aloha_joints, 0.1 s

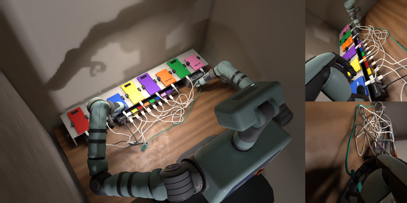R joints 23 44 -15 70 108 -72 -89, 511 -343 828, 47 -1 -88, 0 100 -1, 2, tips 15 28 90, 17 49 90, 5 37 58. L joints 39 50 -16 102 115 -102 -7, 476 226 1042, 8 3 -100, -26 97 1, 14, tips 14 -20 90, 14 -58 91, 6 -36 62. Torso joints 316. Base. Camera -86 447 2074, 44 -32 -84, -56 -83 2
[0.685, 0.881, -0.282, 1.776, 2.002, -1.783, -0.123, 0.17, 0.014, -0.020, 0.090, 0.014, -0.058, 0.091, 0.006, -0.036, 0.062, 0.399, 0.763, -0.261, 1.226, 1.881, -1.262, -1.554, 0.02, 0.015, 0.028, 0.090, 0.017, 0.049, 0.090, 0.005, 0.037, 0.058, 0.316, 0.000, 0.000, 0.000]

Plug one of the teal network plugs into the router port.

[0.685, 0.881, -0.282, 1.775, 2.001, -1.783, -0.123, 0.17, 0.014, -0.020, 0.090, 0.014, -0.058, 0.091, 0.006, -0.036, 0.062, 0.393, 0.772, -0.260, 1.247, 1.885, -1.264, -1.538, 0.18, 0.013, 0.021, 0.090, 0.014, 0.060, 0.091, 0.005, 0.037, 0.062, 0.316, 0.000, 0.000, 0.000]
